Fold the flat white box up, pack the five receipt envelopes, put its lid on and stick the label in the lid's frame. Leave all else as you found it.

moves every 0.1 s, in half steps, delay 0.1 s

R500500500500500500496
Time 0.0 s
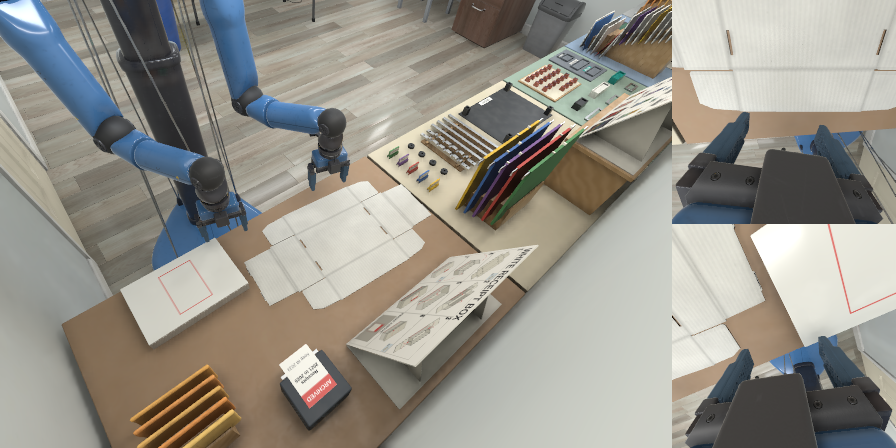C554 R442708385500600500409500459094e373660423 L511708436500600500409500459094e447668480

R489502483498496498500
R474504459495490497490
R458508434493486495500
R444510411489480494486
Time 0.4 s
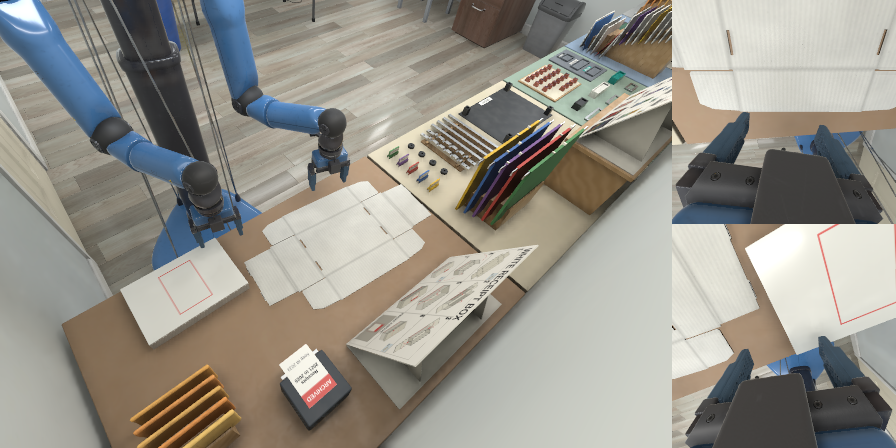C554 R437709376502600497412501453084e369661422 L511708436500600500409500459094e447668480

R439512400487478492500
R438512398487478492500
R444510409489480494500
R455508426489484496500
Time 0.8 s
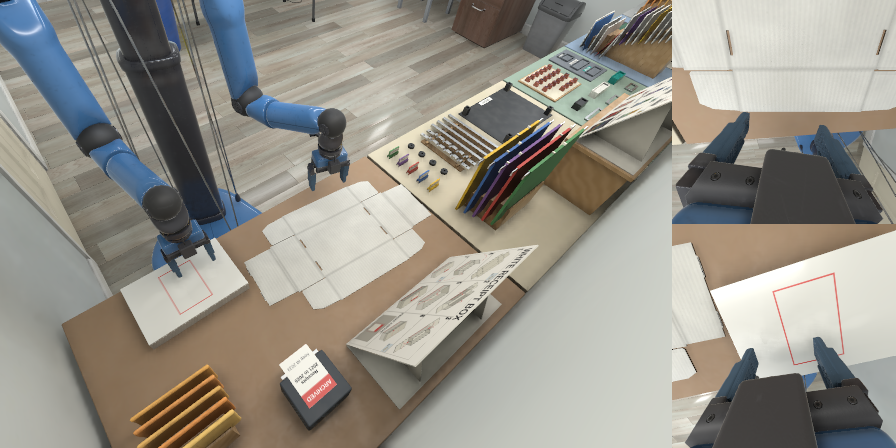C554 R424711355509599489421501439080e363662418 L511708436500600500409500459094e447668480

R473504453493490497500
R489502481
R497500496498498500500
hold
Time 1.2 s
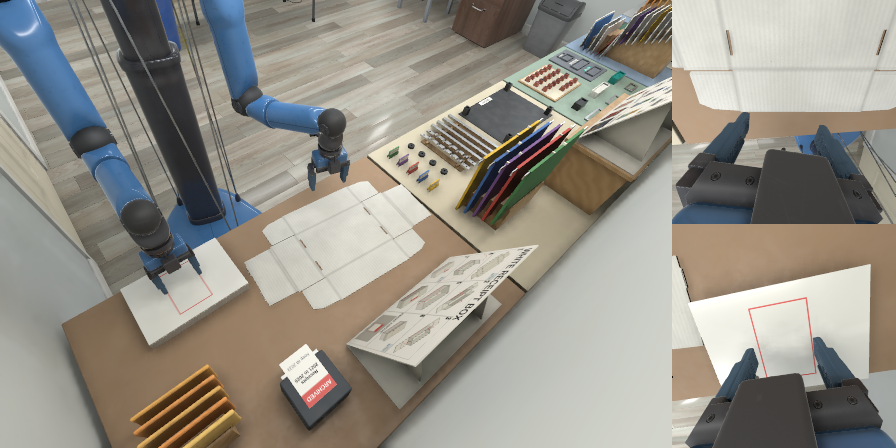C554 R420712349511599487424500435080e361662417 L511708436500600500409500459094e447668480

hold
R500512500
R498532498
R498540498
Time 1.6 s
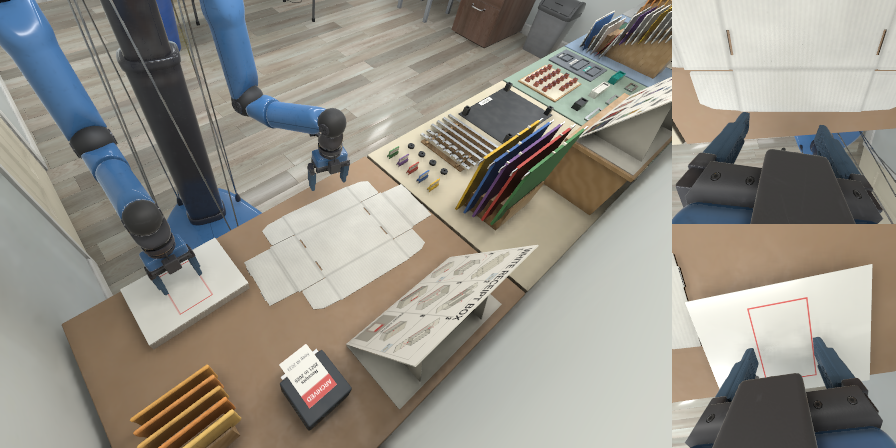C554 R420716349511599487424500435080e361662417 L511708436500600500409500459094e447668480

R498532498
R489518492
R471510480
R459510472
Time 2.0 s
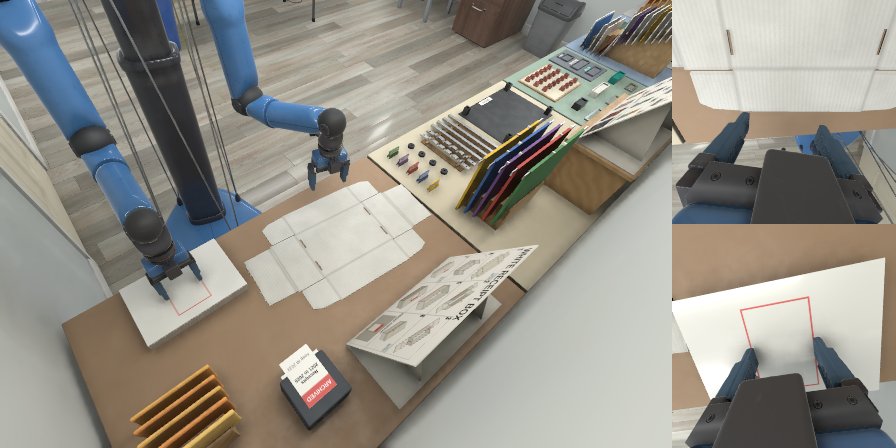C554 R417719347511598487424500435080e360662416 L511708436500600500409500459094e447668480

R457510468
R468510478
R487510492
hold
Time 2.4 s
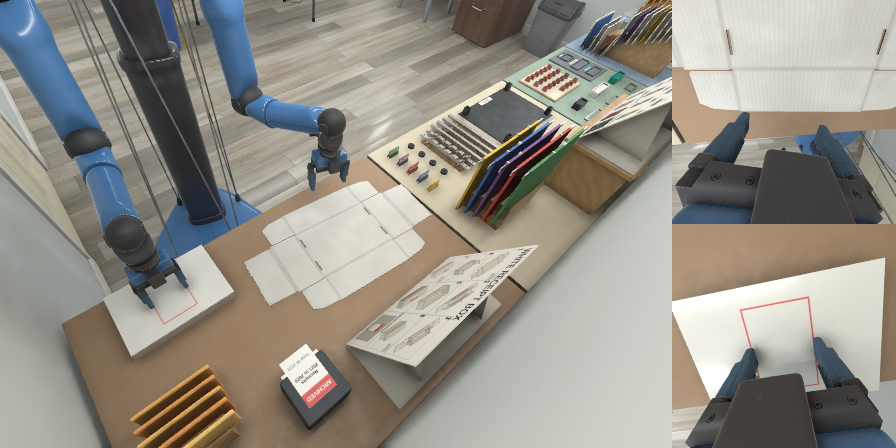C554 R411719342511598486424500435080e358662415 L511708436500600500409500459094e447668480

hold
R496508501
R496498501
R496484501
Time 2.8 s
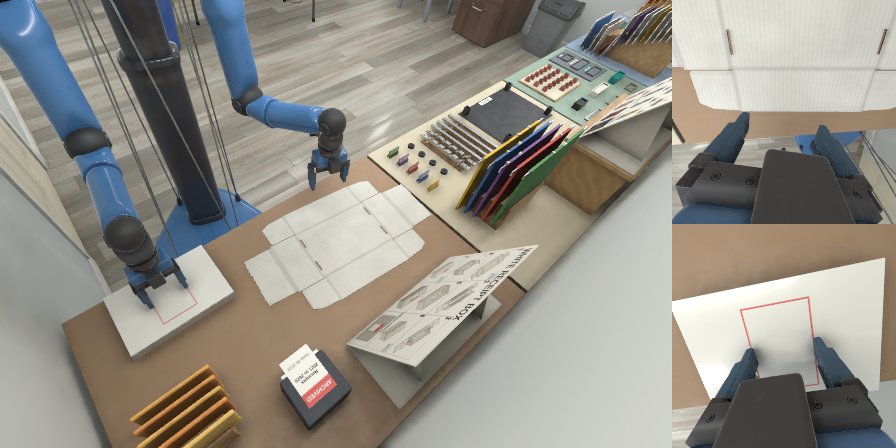C554 R411719342511598487424500435080e358662415 L511708436500600500409500459094e447668480

R500466500
R500458500
R500472502
hold
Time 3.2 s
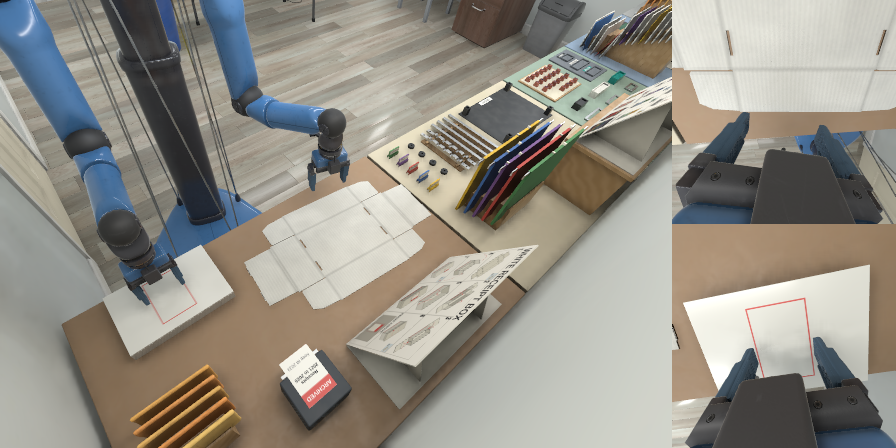C554 R411712342511598487424500435080e358662415 L511708436500600500409500459094e447668480

R500498500
hold
hold
R500500500 B503501504
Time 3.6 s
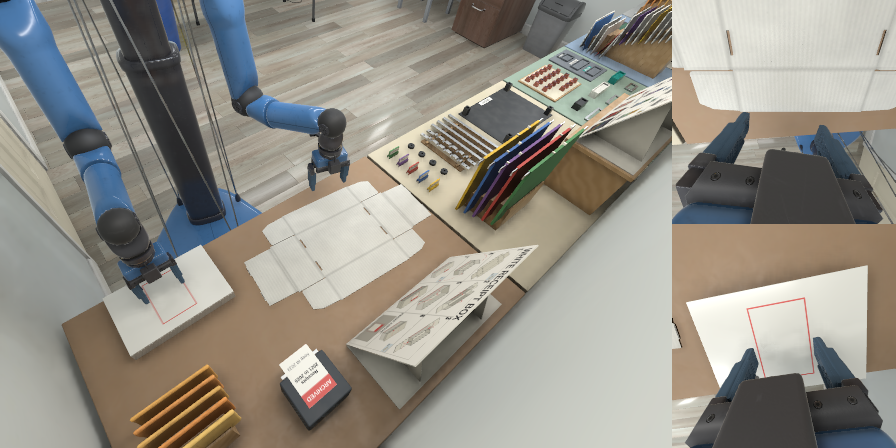C554 R411712342511598487424500435080e358662415 L511708436500600500409500459094e447668480

B508504511
B513506519
B518509526
B524511533
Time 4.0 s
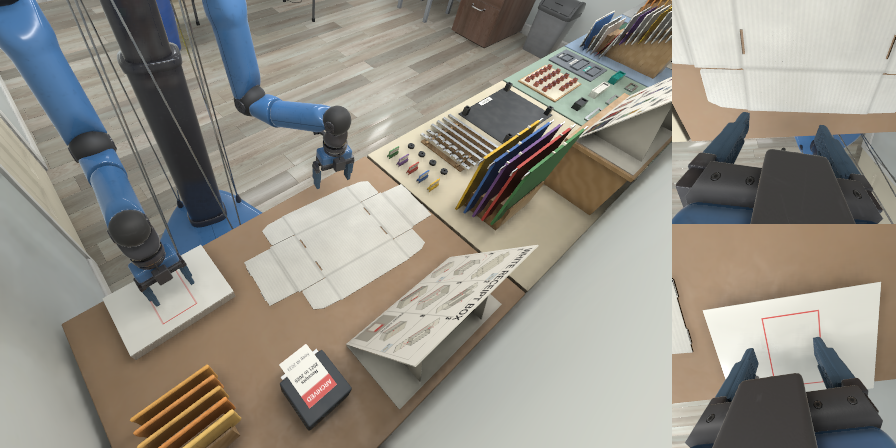C554 R422712340512598487428500431080e367662410 L517707439500600500411500454094e451668480

B528514539
B530515544
B533517548
B535517551
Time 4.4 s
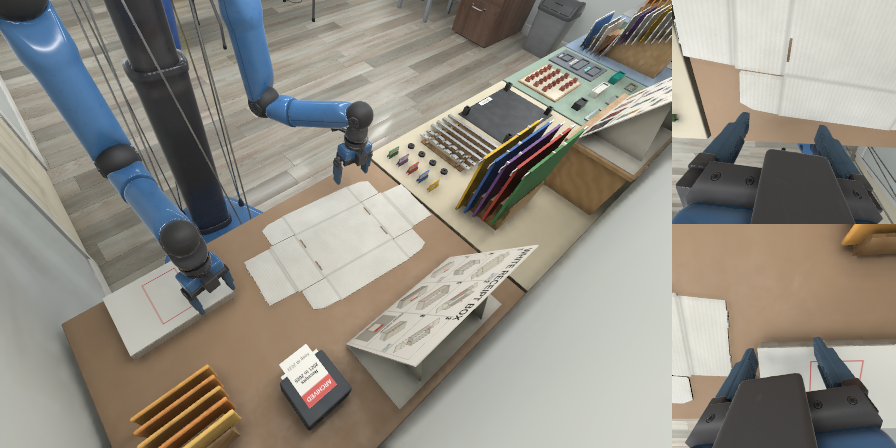C554 R453712338513598489437500422080e388662400 L534708448500600500418500443094e462668480

B536518553
B535518552
B535518551
B533517549
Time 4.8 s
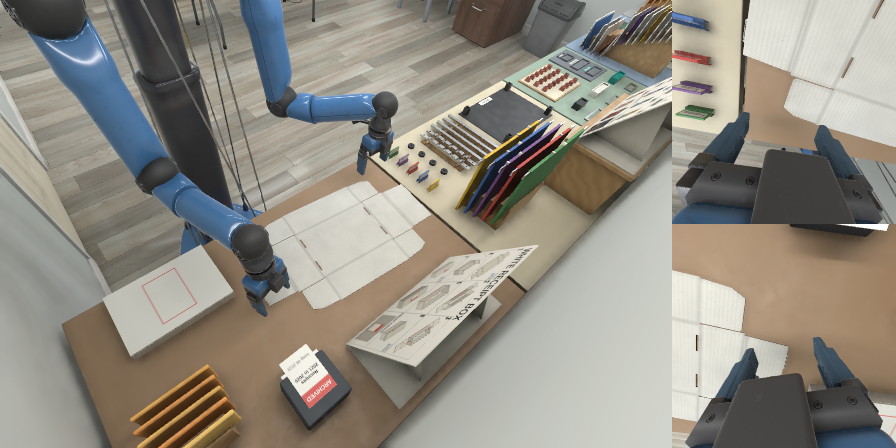C554 R489712340515599491451500413080e415662391 L551708462500600500428500430094e476668482

B531515545
B528514541
B524512535
B520509529
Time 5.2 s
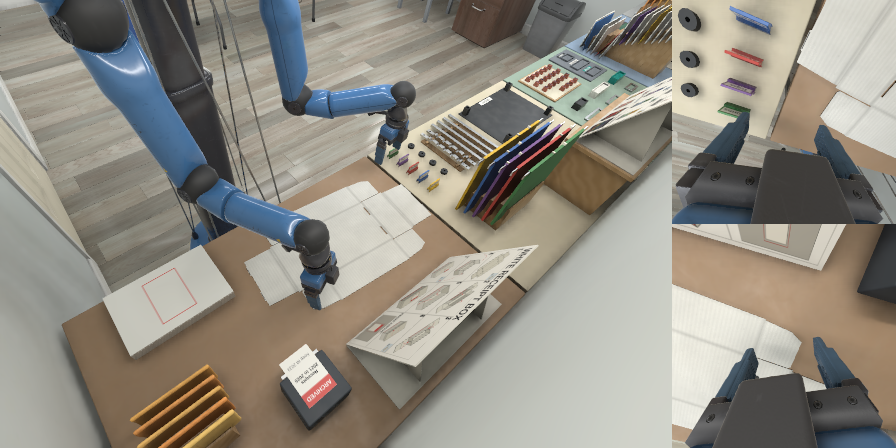C554 R517712347516599493462500408080e437662388 L563708476500600500437500422094e486668486

B515507522
B510505514
hold
hold
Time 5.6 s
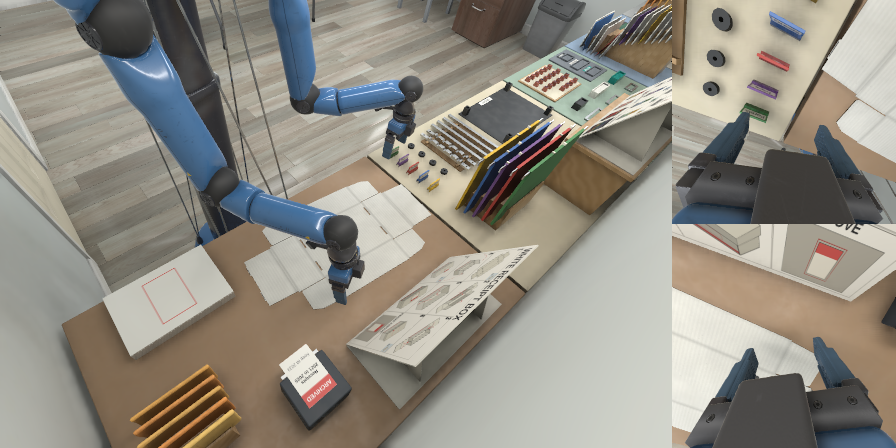C554 R527712350516599494466500406080e445662387 L568708481500600500441500419094e490668487

hold
hold
hold
hold
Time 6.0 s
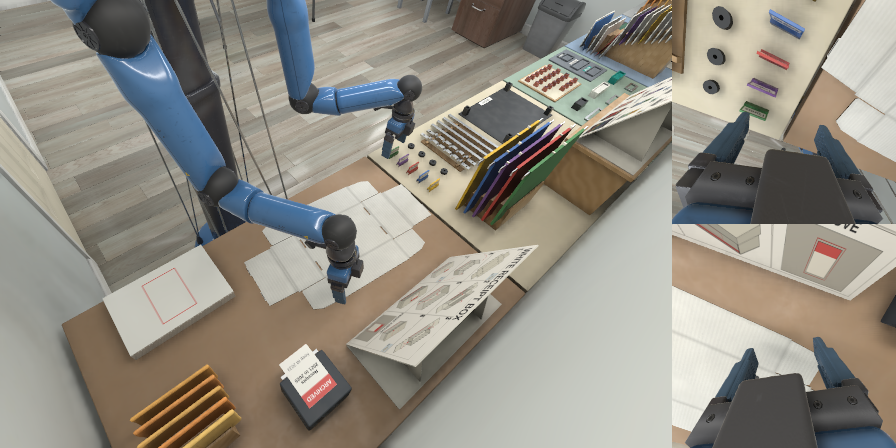C554 R526712350516598494466500406080e445662387 L567708481500600500441500419094e489668487

hold
hold
hold
R484504527502510502503 L495504464500516498490
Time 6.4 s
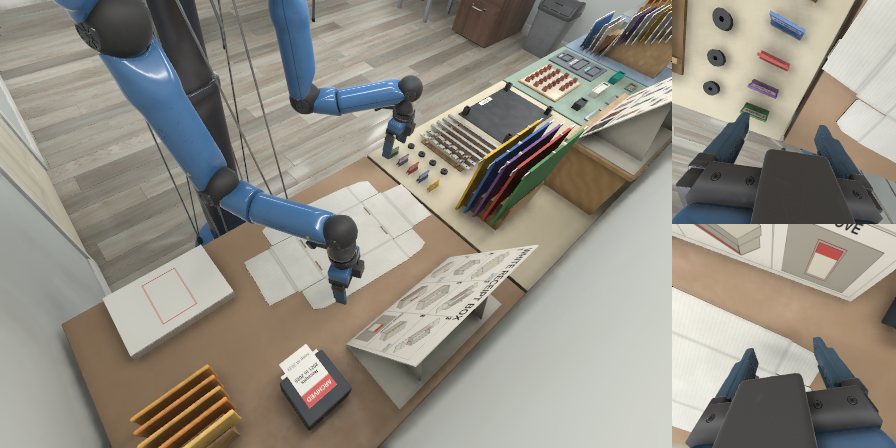C554 R527712350516598494466500406080e445662387 L567708481500600500441500419094e490668487

R468512555503520506507 L489510425500536498473
R451520580503530508500 L484514395500550498500
R444522597505536507512 L482516377499558496460
R439522604507538509500 L483518369499560496460
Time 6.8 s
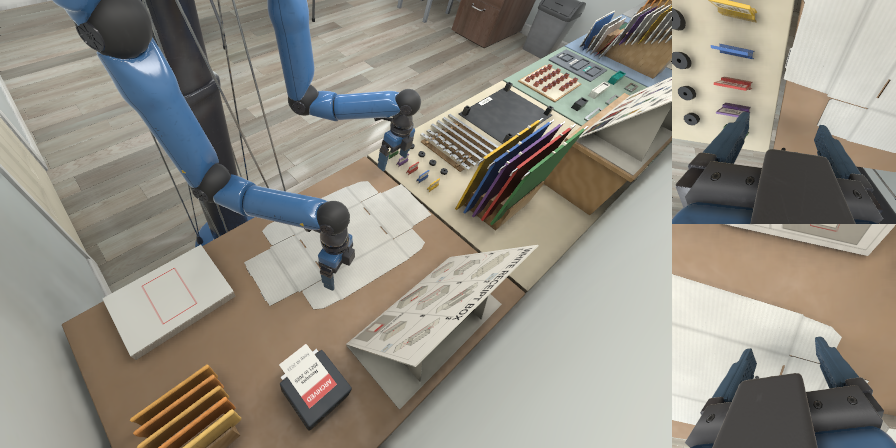C554 R519715363511599494450500413091e439665392 L565710463502600500421501439094e489668486

R439522604507538509500 L482518367499562496460
R441524604508538511500 L482518367499562496500
R442524602508538511500 L482518367497562496500
R450520588505532509500 L482518365497564496460
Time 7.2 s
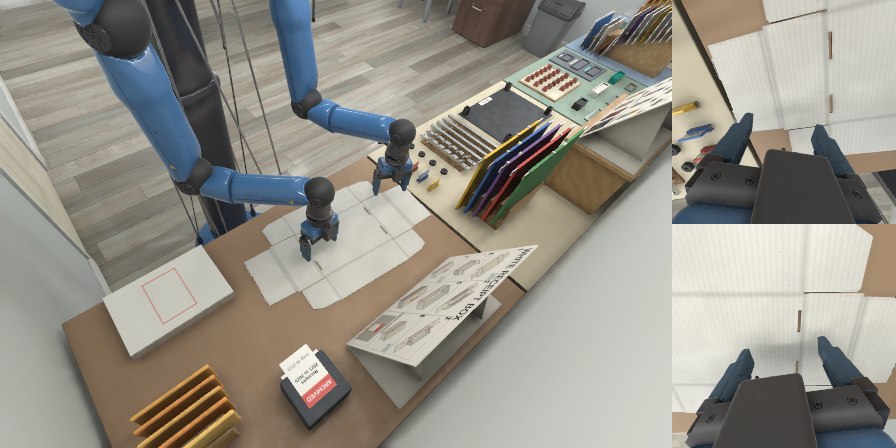C554 R504721389502600497425499434092e424668400 L560715431505600499401505487070e493667478

R461514566505524505500 L482518365497564496460
R479508537505514503500 L482518367499562496460
L482516367499562496460
L482516365497562496500
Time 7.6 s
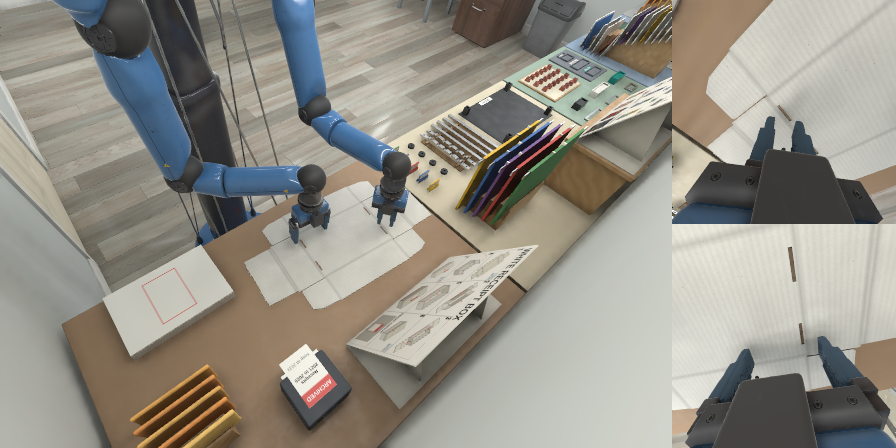C554 R499723398499600499418498443092e420668401 L556719402506600496406507535012e500662464

L482518365497562496500
R500500500 L482518365499562496500
L483514369499562496500
L483512387498552498500
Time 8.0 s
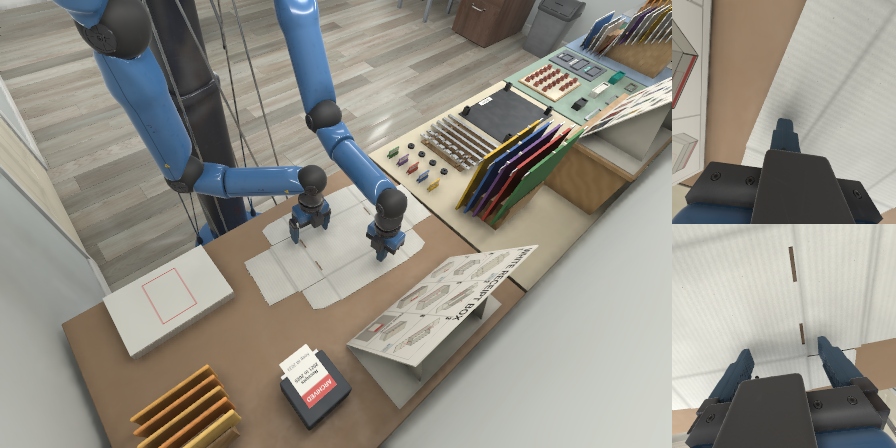C554 R499723398498600499418498443092e420668401 L552723373507600494432509573000e507651443

L487510411498540498500
L494504448498524498500
hold
hold
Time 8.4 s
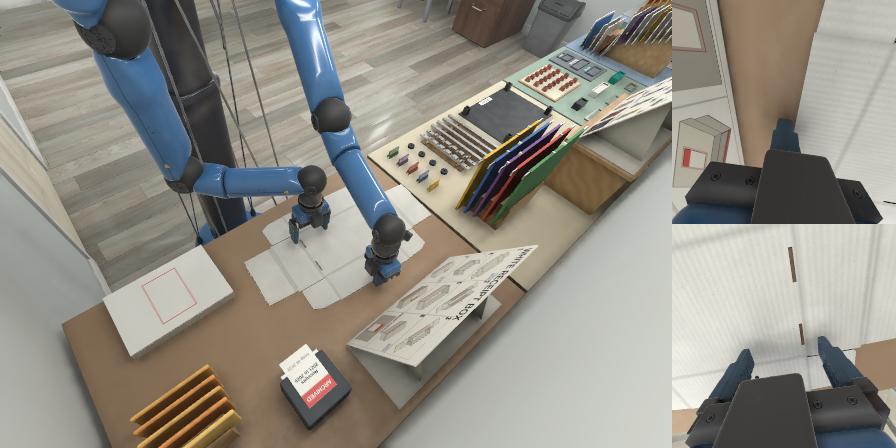C554 R499723398498600499418498443092e420668401 L550725360506599492448510585000e510641432

hold
hold
hold
L509500503
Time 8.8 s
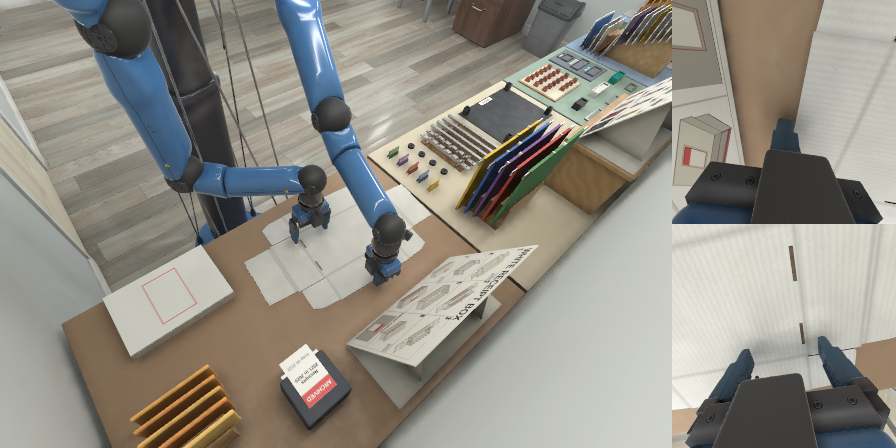C554 R499723398498600499418498443092e420668401 L550725360506599491448510585000e510642432

L513500508
L511498508
hold
hold
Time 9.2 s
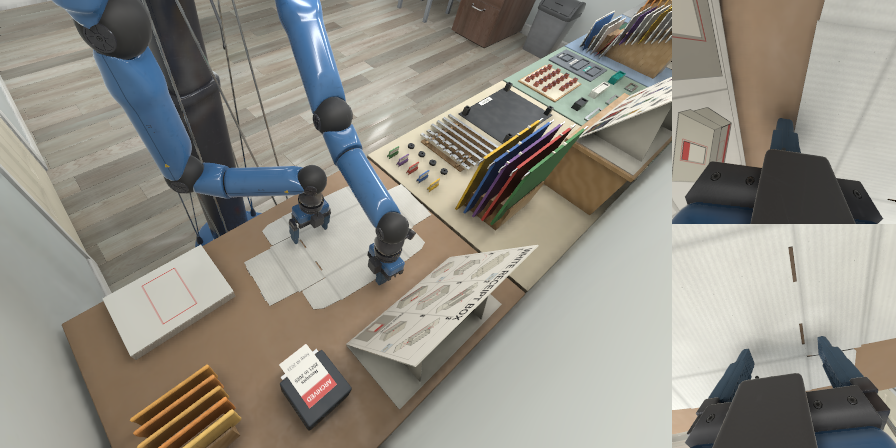C554 R499723398498600499418498443092e420668401 L552725362506599491448510585000e511642433

hold
R507512503 L498510500
R511524506 L496520503
R509524505500498500500 L498518502
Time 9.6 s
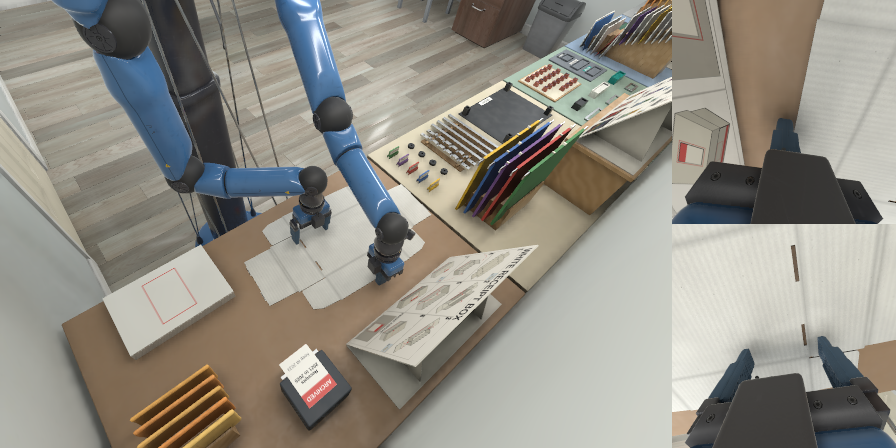C554 R500725398498600499418498443092e421668401 L552726362506599491448510585000e511642433

R502522502 L498510502
R500520500
R498524500500500500503 L499504504
R498526500 L497504507
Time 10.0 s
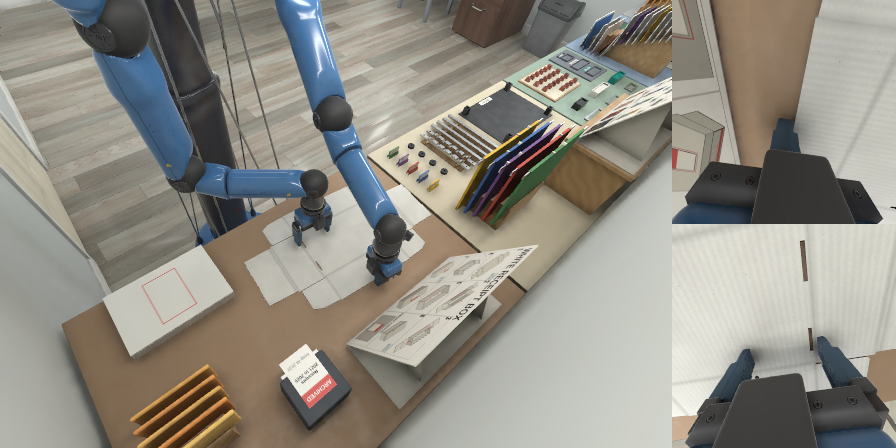C554 R501727399500600500418500442091e421668401 L551728362506599491448511585000e511641432

L496504511
L494502511
L494502513500500502500
L494496511497500509500
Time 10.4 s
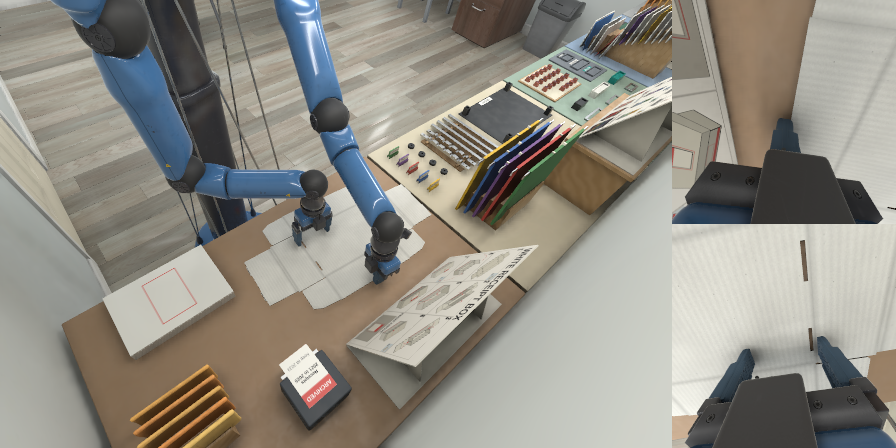C554 R501727399500600500418500442091e421668401 L551727363507599490447512584000e509645436

L494492511493502519500
L494490511490504528500
L492492513491504534500
L490488514493500535500
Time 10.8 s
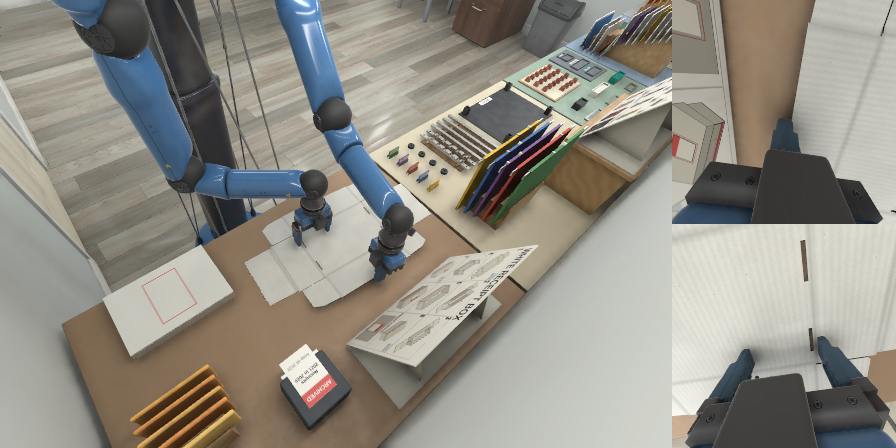C554 R501727399500600500419500442092e421668401 L551724364491598481446511584000e513645438

L486480516499494533500
L485474518508492525500
L481470523515492518500
L478468528516496514500
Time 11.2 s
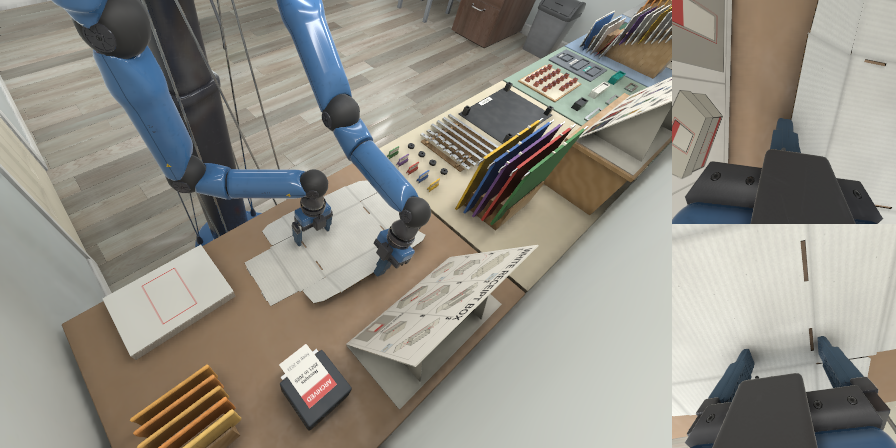C554 R501727399500600500419500441092e421668401 L549719366477595481441502581000e516644439

L475472534514500512500
L470478541
L469482549
L470494559
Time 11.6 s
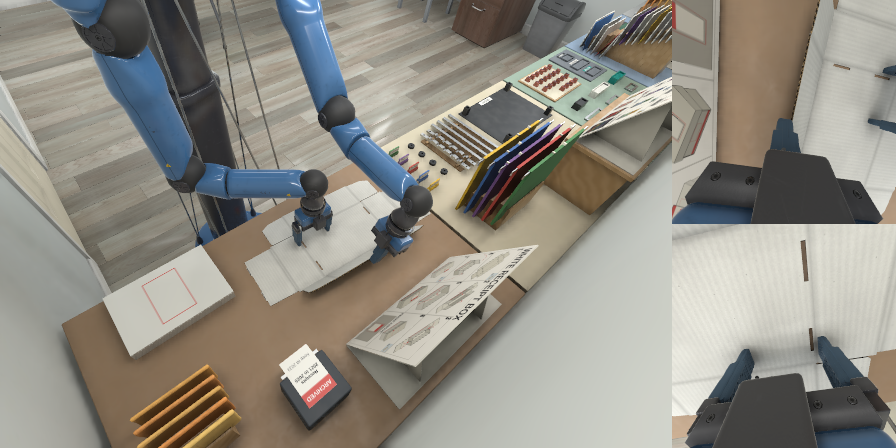C554 R501727399500600500419500441092e422668401 L544711373473595486440494580000e512650445

L475504564
L479508562
L479512560
L478520556
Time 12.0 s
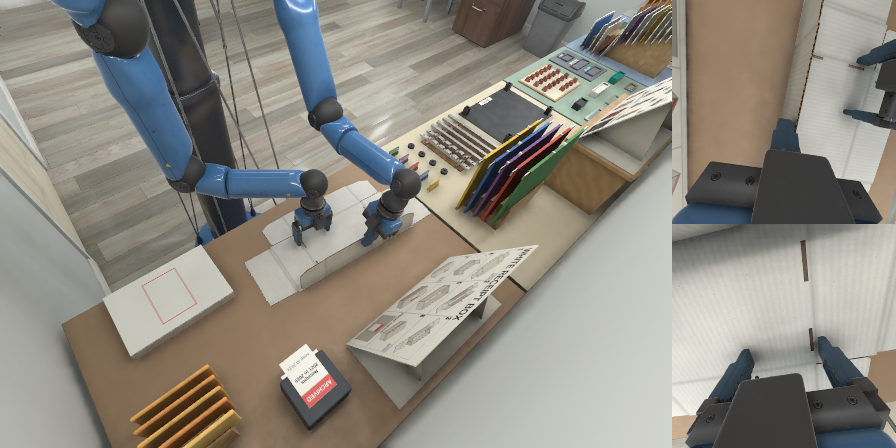C554 R501727399500600500419500441092e422668401 L538711386472595487440493580000e505658456

L477526552
L480532541
L482534531
L489526520
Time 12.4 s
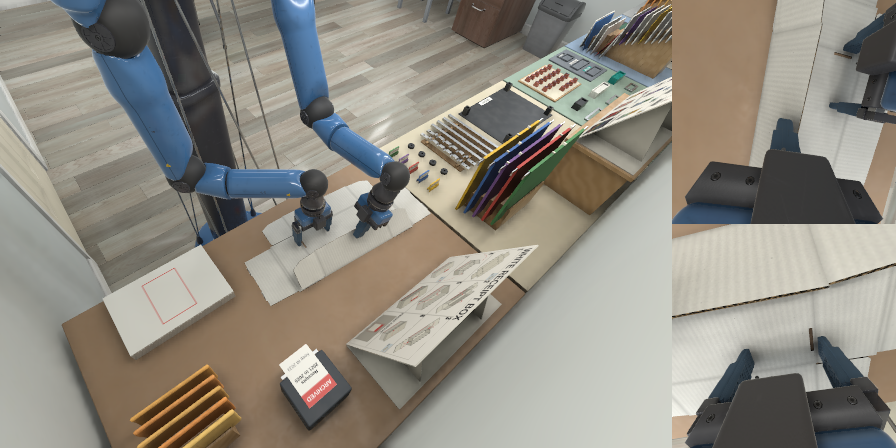C554 R501727399500600500419500441092e422668401 L534716394472595486440495580000e500662463

hold
L494516513
hold
hold
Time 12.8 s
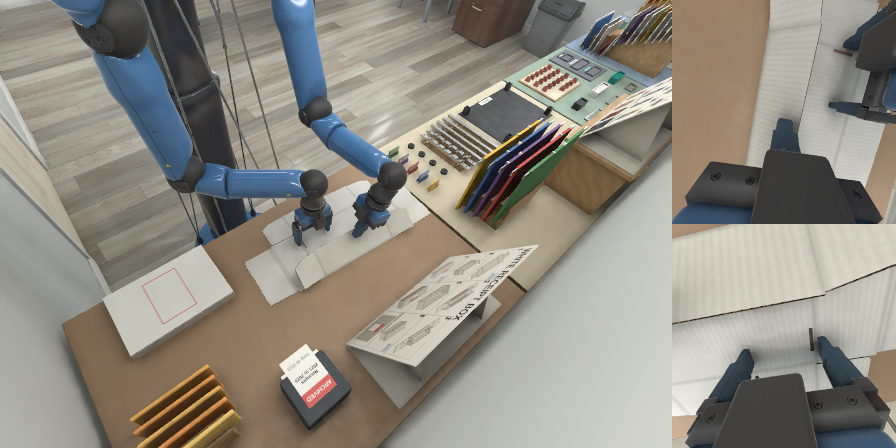C554 R501727399500600500419500441092e422668401 L534717394472595486440495580000e499663464

L507492495508500499500
L519474477510500497500
L532468457511500490500
L541472447512502484500
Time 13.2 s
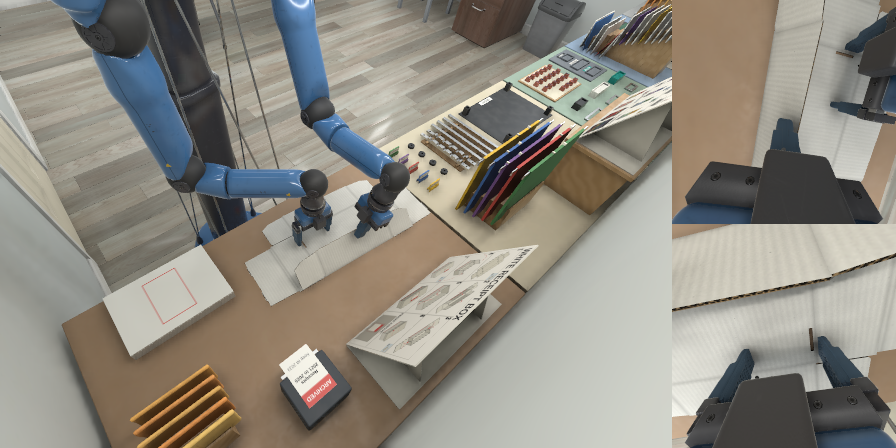C554 R501727399500600500419500441092e422668401 L537712390476597491440493580000e503660458

L548478454510506484500
R495522497 L550478468506506487500
R499502494 L544466494502504488500
R506484489 L530458522500502488500
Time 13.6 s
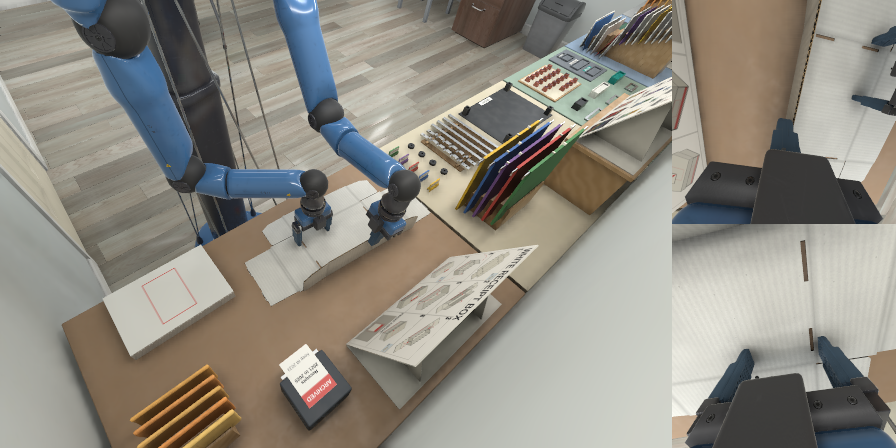C554 R501727399499600500419499441094e422668401 L547706384487599497442495581000e508655450

R530480469 L504470556503502491500
R553486450 L480488584503500495500
R566496440 L467500594501500496500
R566500440 L461508591501500496500
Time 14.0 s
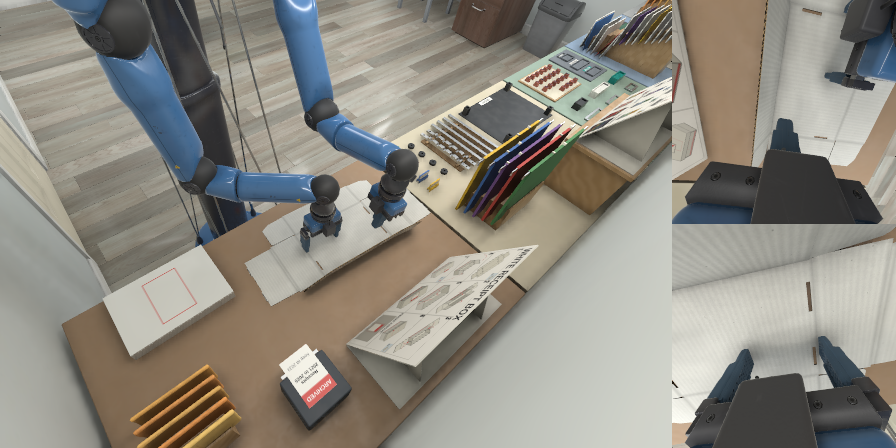C554 R511725389499600499418499442094e433667399 L545702399492600498443497582000e501661461

R553508450 L452518586504500497500
R535518466 L447524581
R512528488 L443526577504500499500
R498530502 L439526576
